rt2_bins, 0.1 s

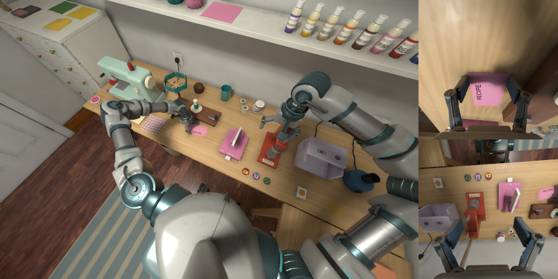R 448 -74 1131, 0 0 -100, 0 100 0, 96. L 485 372 770, 4 -20 -98, 98 20 0, 75. Camera 94 30 1612, 39 20 -90, 45 -89 0

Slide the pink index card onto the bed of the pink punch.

0 128 128 128 128 128 128 0 127 124 135 128 128 128 67
